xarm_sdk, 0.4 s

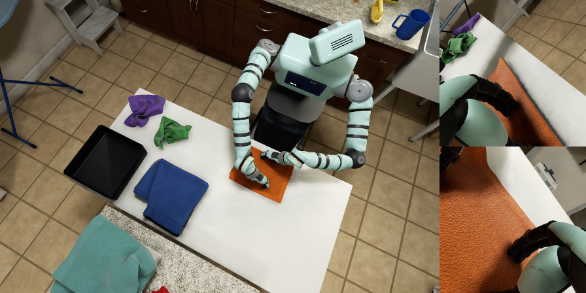R 623 4 822, 7 0 -100, 0 100 0, 48, tips 13 9 104, 18 70 105, 4 70 105. L 486 6 823, 0 0 -100, 0 100 0, 48, tips 13 -9 105, 18 -70 105, 4 -70 105. Base. Camera 972 -49 2014, -34 -16 -93, -45 89 1
right.set_servo_cartesian([623.0, 3.6, 821.7, -179.9, 4.1, 180.0])
right.set_gripper_position(509)
right.move_thumb(12.7, 8.9, 104.2)
right.move_index(17.6, 69.7, 105.1)
right.move_middle(3.7, 69.8, 105.0)
left.set_servo_cartesian([486.4, 5.7, 822.7, 180.0, -0.2, 179.9])
left.set_gripper_position(508)
left.move_thumb(12.8, -9.0, 104.5)
left.move_index(17.8, -69.7, 105.1)
left.move_middle(3.5, -69.9, 105.3)
base.move(0.0, 0.0, 0.0)

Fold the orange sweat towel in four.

right.set_servo_cartesian([623.1, 3.2, 814.2, -180.0, 4.2, 179.8])
right.set_gripper_position(501)
right.move_thumb(12.5, 9.9, 104.2)
right.move_index(17.4, 68.7, 105.1)
right.move_middle(3.6, 70.3, 105.0)
left.set_servo_cartesian([486.1, 5.2, 814.3, 180.0, -0.1, 180.0])
left.set_gripper_position(507)
left.move_thumb(13.0, -8.8, 104.3)
left.move_index(17.6, -68.3, 105.0)
left.move_middle(3.3, -70.1, 105.6)
